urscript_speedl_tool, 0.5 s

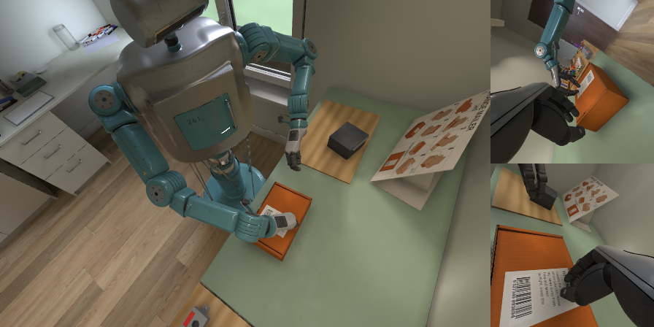R 20 785 232, -1 99 10, 98 -1 19, 10, tips 15 34 125, 21 59 126, 4 59 125. L 91 738 448, 20 90 -40, 40 29 87, 19, tips 15 -30 124, 21 -64 125, 4 -64 125. Base. Camera 1638, -12 84 53, 99 15 0

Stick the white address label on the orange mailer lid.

speedl(in_tool([0.000, 0.000, 0.000, 0.00, 0.00, 0.00]), a=5) # right
rq_move(212) # right
set_thumb([0.000, 0.000, 0.000]) # right
set_index([0.000, 0.000, 0.000]) # right
set_middle([-0.001, 0.002, 0.000]) # right
speedl(in_tool([-0.081, 0.130, -0.085, -0.29, 0.64, -0.82]), a=5) # left
rq_move(205) # left
set_thumb([0.000, 0.000, 0.000]) # left
set_index([0.000, 0.000, 0.000]) # left
set_middle([0.000, 0.000, 0.000]) # left
set_base([0.000, 0.000, 0.000])
